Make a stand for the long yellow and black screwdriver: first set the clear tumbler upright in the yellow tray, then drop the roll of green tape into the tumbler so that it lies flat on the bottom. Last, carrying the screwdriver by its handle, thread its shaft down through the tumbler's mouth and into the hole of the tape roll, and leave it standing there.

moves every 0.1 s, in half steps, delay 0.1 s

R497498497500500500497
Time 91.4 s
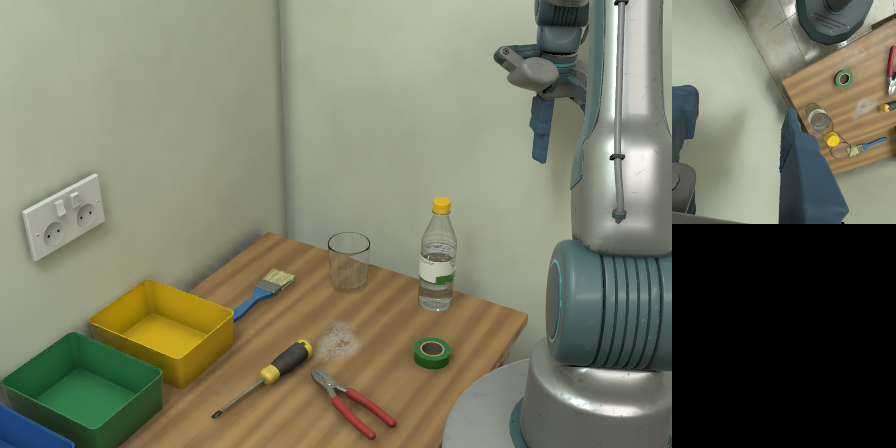C530 R586649560500600500403500476090e577537477

R486500499500496500500
R470506502500492500491
R444514506502484499500
R421524509502476499494
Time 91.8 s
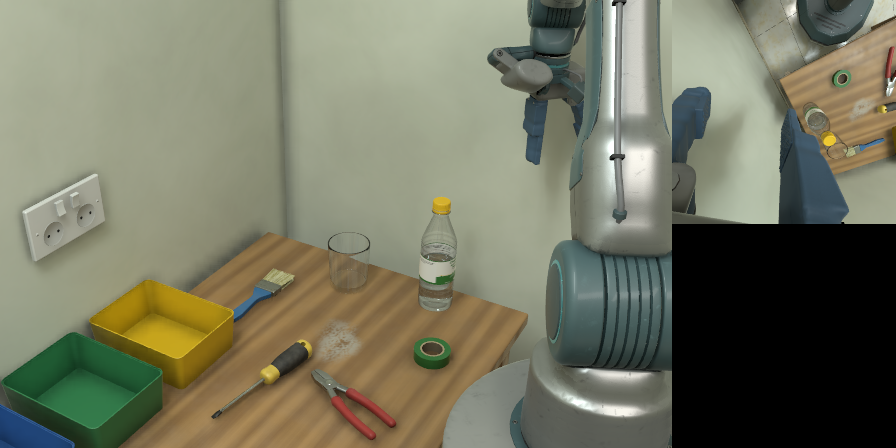C530 R582650561500600500404500473081e576538478

R403528512502472499500
R397530515502470499494
R397530515502468499500
R397532515503468500493
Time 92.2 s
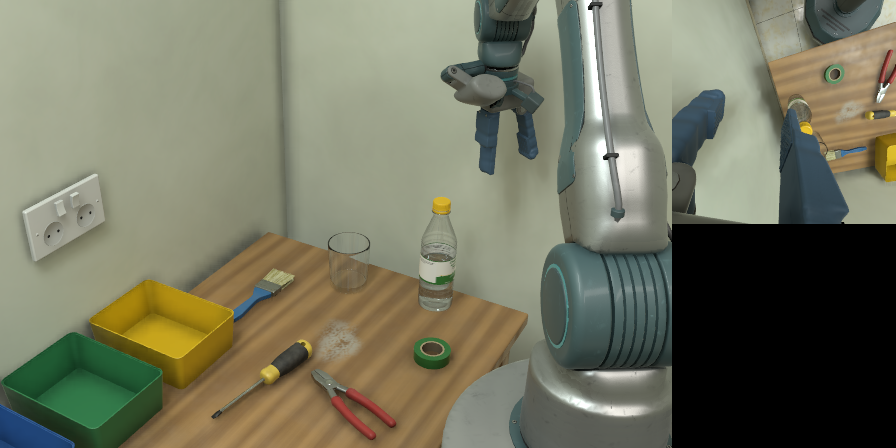C530 R563656564501600500411501454069e568541481

R395530513503470500500
R395530513501470502494
R394530514501468502500
R395532516503468500494
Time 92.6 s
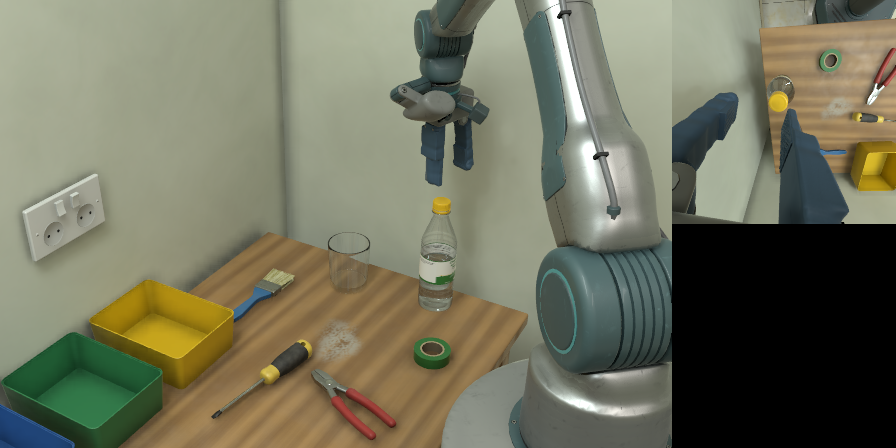C530 R541663567502600501424502435056e557546486

R397534515503468500500
R398534513503470500493
R401542514503468500500
R408552513503466500493
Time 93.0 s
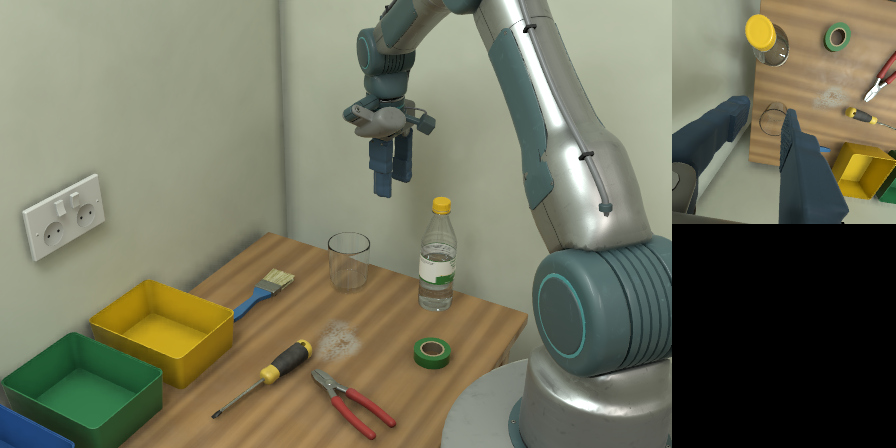C530 R520671571502600503441503420043e546554491

R424566510500466500500
R444572508501468502496
R466570506503472500500
R481560503503476500500
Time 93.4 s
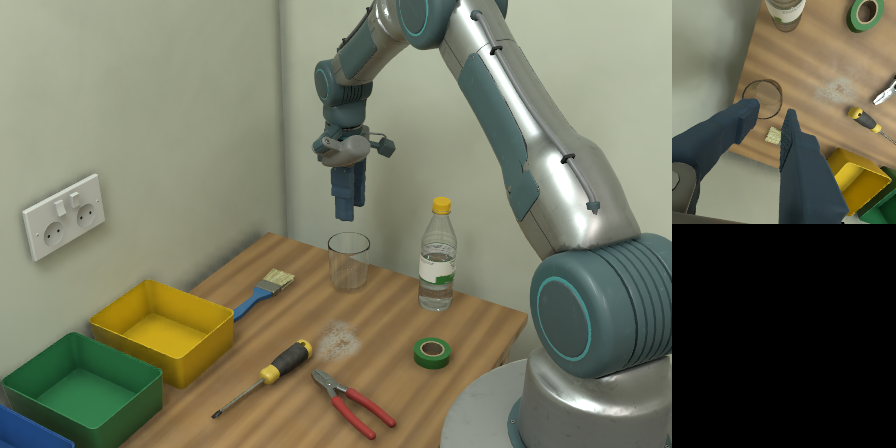C530 R505685573502600503461504408032e536566496

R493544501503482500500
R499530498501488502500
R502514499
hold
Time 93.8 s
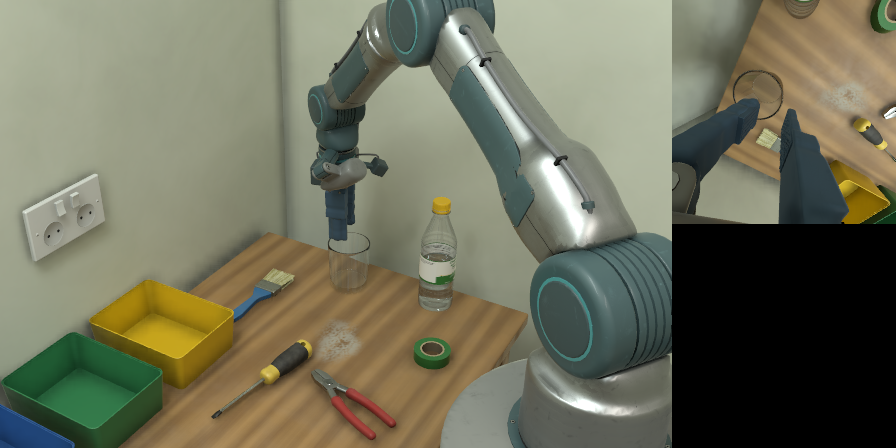C530 R503694573502600504472505404032e533572499

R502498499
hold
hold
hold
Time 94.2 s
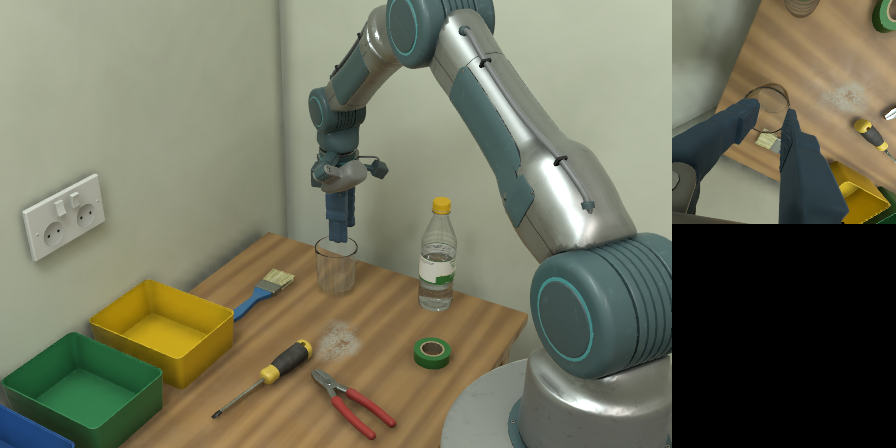C530 R503694573501600504472505404032e533572499

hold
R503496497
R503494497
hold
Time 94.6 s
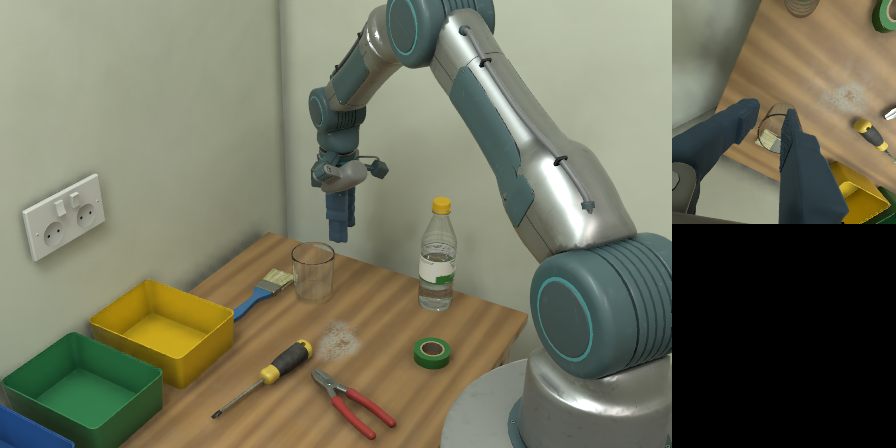C530 R503694573501600504472505404032e533572499

hold
R503498497
R499498496500498500500
R483496486500494500500
R464494473500488500500
R448494460500480500500
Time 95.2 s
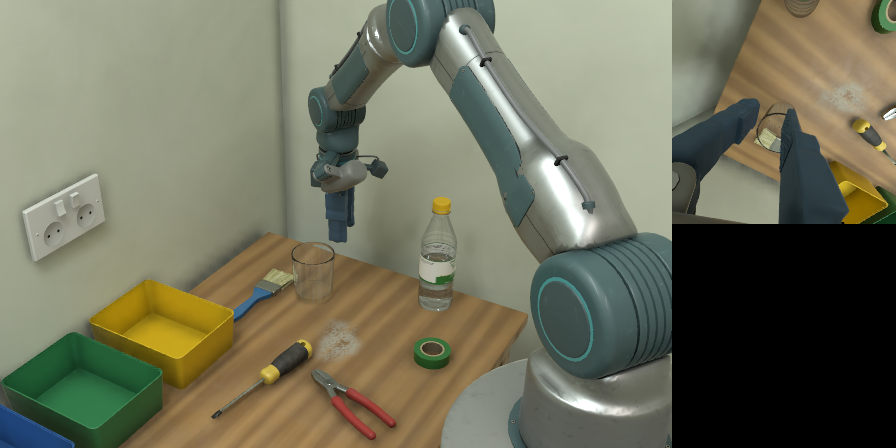C530 R502694572501600504474505404032e533572499

R444496459500474500500
R456498467500474500500
R475500480500478500500
R492500491500484500500
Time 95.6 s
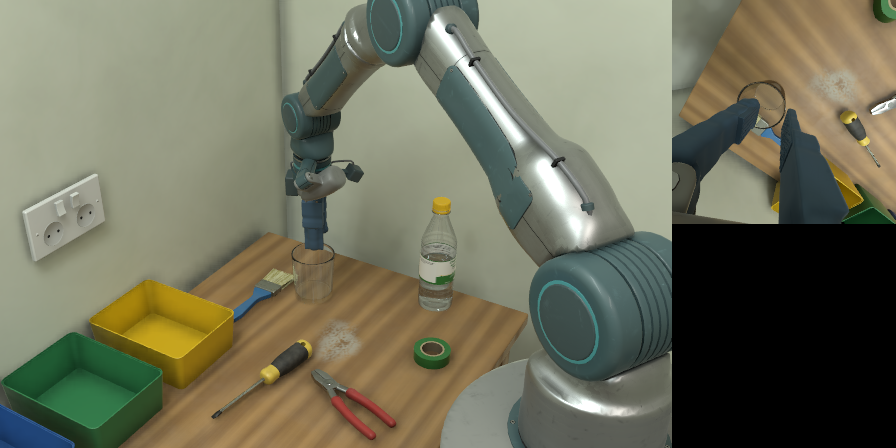C530 R491694565501600505490505401032e527570495

R497500497501490502500
hold
R502498499500498500500
hold
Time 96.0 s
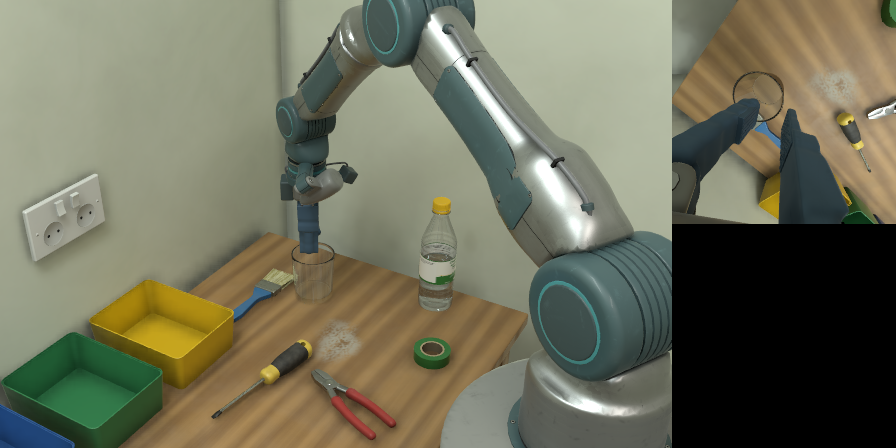C530 R490694564500600505498505400032e526570494

hold
R505512496
R506530495
R507548496498500501500
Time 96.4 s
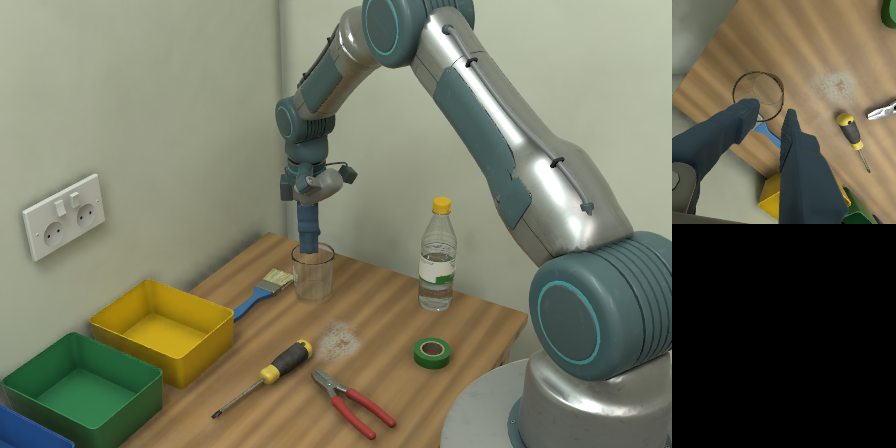C530 R490695564501600505499505400032e526571495

R504556499
R503554500
R503546500
R502534506
